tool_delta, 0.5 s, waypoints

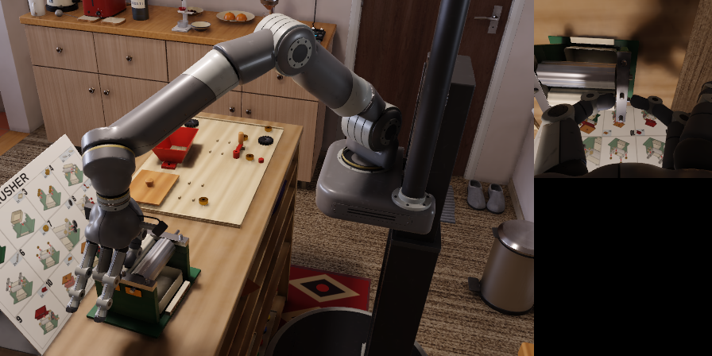R -264 745 809, -2 100 2, -32 1 -95, 23, tips 0 -24 158, 30 125 157, 0 22 161, -30 123 159. Base. Camera 877, 2 53 85, 100 -4 0

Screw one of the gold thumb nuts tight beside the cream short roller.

R500500491500500500501t500499501i500500500m500501501r500503497 B500500500
